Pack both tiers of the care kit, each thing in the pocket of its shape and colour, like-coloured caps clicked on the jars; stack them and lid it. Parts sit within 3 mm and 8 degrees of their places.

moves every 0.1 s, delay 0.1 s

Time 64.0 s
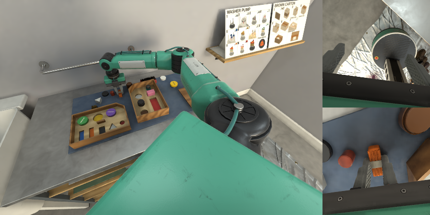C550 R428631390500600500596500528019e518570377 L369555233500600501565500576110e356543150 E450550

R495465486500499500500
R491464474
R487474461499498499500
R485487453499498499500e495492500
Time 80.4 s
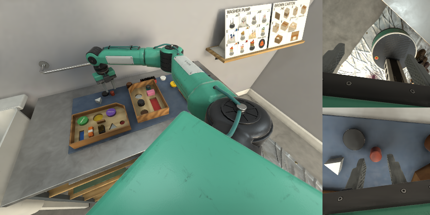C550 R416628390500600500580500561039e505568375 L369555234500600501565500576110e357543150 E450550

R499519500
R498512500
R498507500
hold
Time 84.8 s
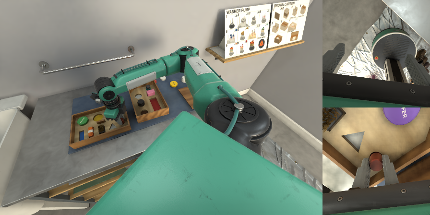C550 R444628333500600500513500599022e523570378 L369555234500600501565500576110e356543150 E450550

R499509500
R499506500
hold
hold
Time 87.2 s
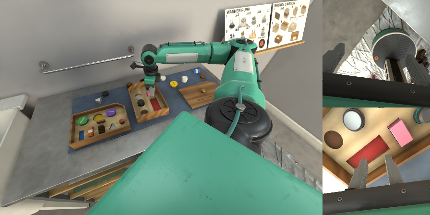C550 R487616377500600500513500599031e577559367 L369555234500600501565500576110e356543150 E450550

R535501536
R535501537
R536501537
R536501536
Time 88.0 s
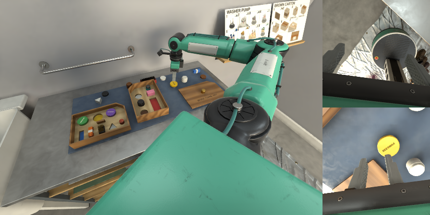C550 R519616410499600499513501599031e593555357 L369555234500600501565500576110e356544150 E450550

R534502536
R534502535
R528504528
R517508518
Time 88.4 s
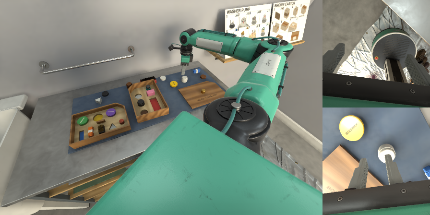C550 R533617424499600499513501599031e594554356 L369555234500600501565500576110e356543150 E450550

R508508509
hold
R499502501
R498501500
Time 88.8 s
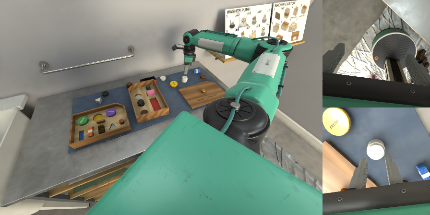C550 R536619427499600500513500599031e594554356 L369555233500600501565500576110e356544150 E450550

hold
hold
hold
hold
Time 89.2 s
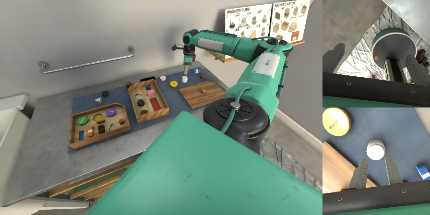C550 R536619427499600500513500599031e594555356 L369555233500600501565500576110e356544150 E450550

hold
R499500498
hold
R499500499
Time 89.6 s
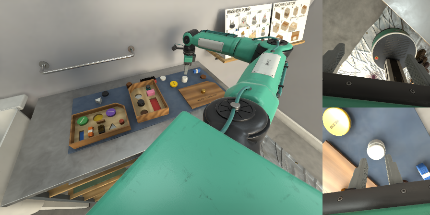C550 R536618426499600500513500599031e594554356 L369555233500600501565500576110e356544150 E450550

hold
hold
R499505500500501499527
R499509500
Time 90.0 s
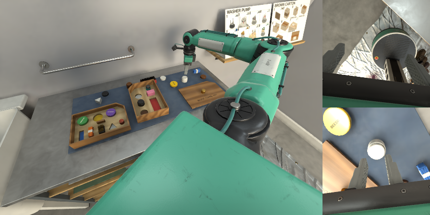C550 R536619426500600500514500599033e594554356 L369555233500600501565500576110e356544150 E450550

R499512500
R499514500
R499515500
R499515500
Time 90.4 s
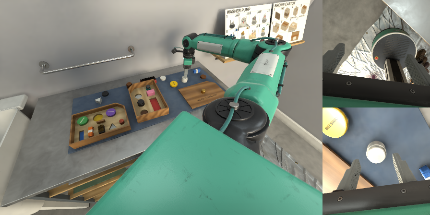C550 R536625426500600500514500599058e593555356 L369555233500600501565500576110e356544150 E450550

R498517500
R499519499
R499516499
R499512500
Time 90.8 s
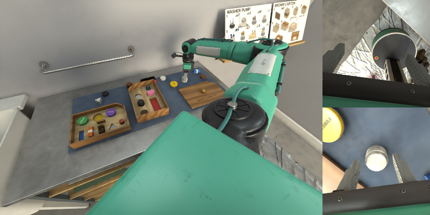C550 R536632426500600500514500599058e593555357 L369555233500600501565500576110e356544150 E450550

R498507500
hold
hold
hold
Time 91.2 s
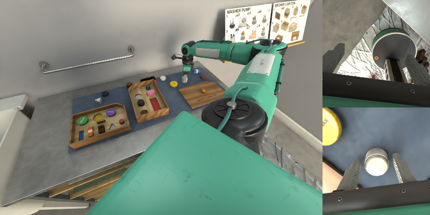C550 R536633426500600500514500599058e592556357 L369555233500600501565500576110e356544150 E450550

R499500500500500500471
hold
hold
hold
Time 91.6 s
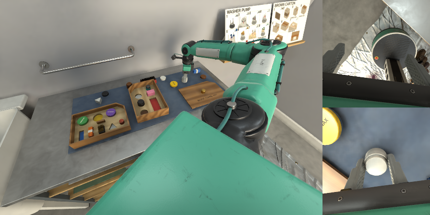C550 R536633426500600500514500599040e592556357 L369555233500600501565500576110e356544150 E450550

R498497500
R498490500
R495478497
R489466494500499500500
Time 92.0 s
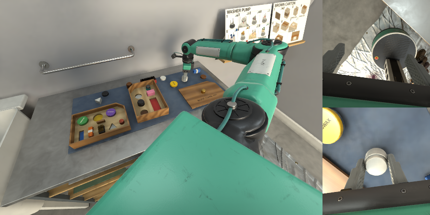C550 R535628426500600500514500599040e593555357 L369555233500600501565500576110e356543149 E450550

R479465489500498500500
R468472483499497499500
R459483479499497499500
R455493477500496500500
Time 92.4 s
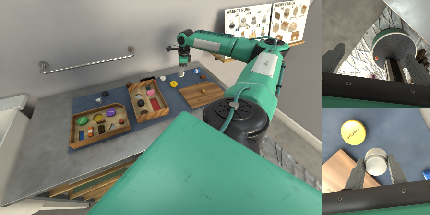C550 R523615419501600500510500599040e591555358 L369555234500600501565500576110e356544150 E450550

R455499476500496500500
R454500475499496500500
R453501475499496501500
R454501475500496500500
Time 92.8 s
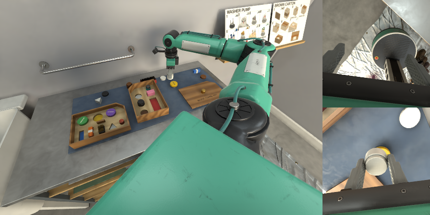C550 R504615408500600500504500600040e583558364 L369555233500600501565500576110e356543150 E450550

R455501476500496500500e482503511
R454501476500496500500e480502511
R453501475500496501500e477504511
R454502475500497500500e475505511
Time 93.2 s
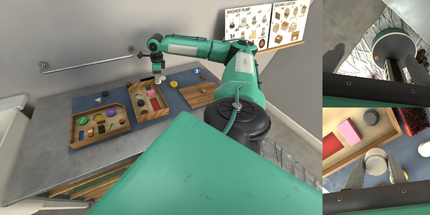C550 R484614397500600500498500600040e571561370 L369555233500600501565500576110e356543150 E450550

R455503475500497500500e475504510
R455504476500496500500
R458511478499496500500
R463523481499497500500
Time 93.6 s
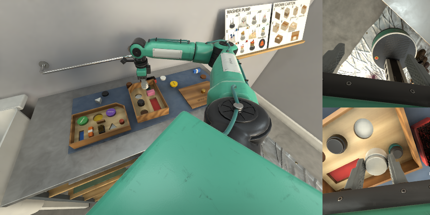C550 R466616387501600500493500600040e555564375 L369555233500600501565500576110e356543150 E450550

R474527486500498501500
R487523493
R496515498
hold
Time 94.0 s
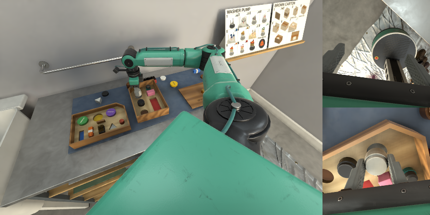C550 R459626383500600500491500600040e550569376 L369555233500600501565500576110e356543150 E450550

hold
hold
R498501500
hold
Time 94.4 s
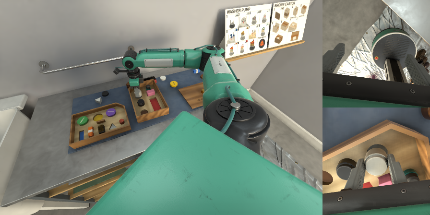C550 R459626383500600500491500600040e550569376 L369555233500600501565500576110e356543150 E450550

R497502501
hold
R498501501
R499501501
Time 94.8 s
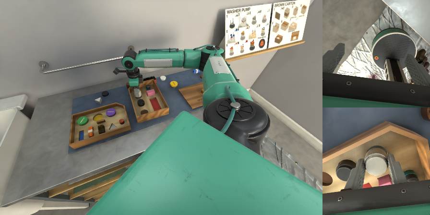C550 R459626383500600500491500600040e549569376 L369555233500600501565500576110e356543150 E450550

hold
hold
R499502500
R499504501
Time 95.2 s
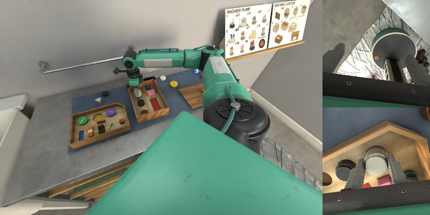C550 R459626383500600500491500600040e549569376 L369555233500600501565500576110e356543150 E450550

R499505501
R499506500
R499507500
R499508500
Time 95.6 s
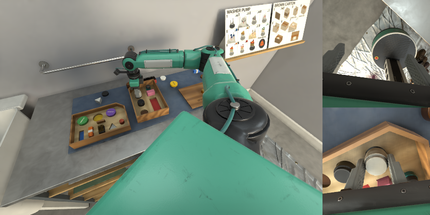C550 R459629383500600500491500600040e549570376 L369555233500600501565500576110e356543150 E450550

R499509500
R498509499
R498506500
hold
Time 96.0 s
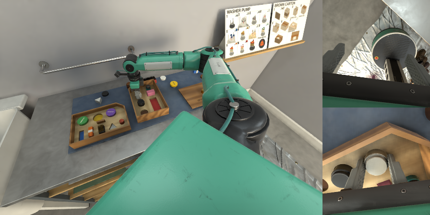C550 R459631383500600500491500600040e549571376 L369555234500600501565500576110e356543150 E450550

hold
R499502500500500500519
hold
R499502500
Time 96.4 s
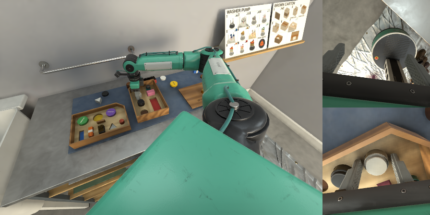C550 R459631383500600500491500600059e549571376 L369555234500600501565500576110e356543150 E450550

hold
hold
R498495500
R499486500
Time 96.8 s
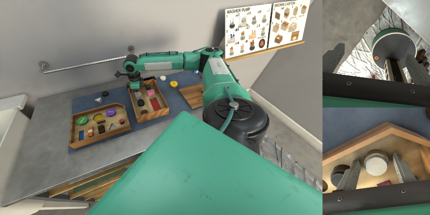C550 R459631383500600500491500600059e549570376 L369555234500600501565500576110e356543150 E450550

R502475504
R506466509e514483499
R514474520500499499500
R525490533
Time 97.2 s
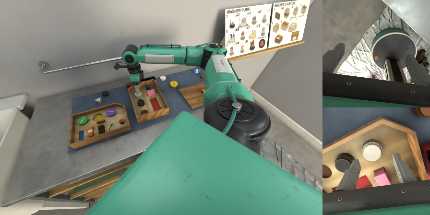C550 R462618388500600500490500600059e552565376 L369555234500600501565500576110e356543150 E450550

R531500540
R532502541
R531501540500499500500
R530501540
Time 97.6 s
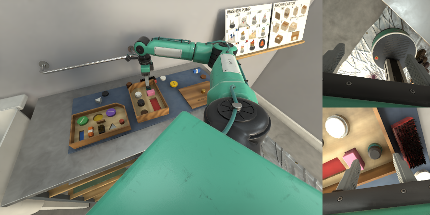C550 R476618406500600499489501599059e561564374 L369555234500600501565500576110e356543150 E450550

R531501541
R531501541501499499500e517494494
R530501540e514493495
R529501538e511494496
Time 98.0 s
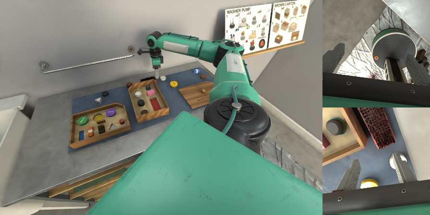C550 R490618424500600500488500599059e565562372 L369555233500600501565500576110e356543150 E450550

R523501529
R515501519
R506501510
R501501504
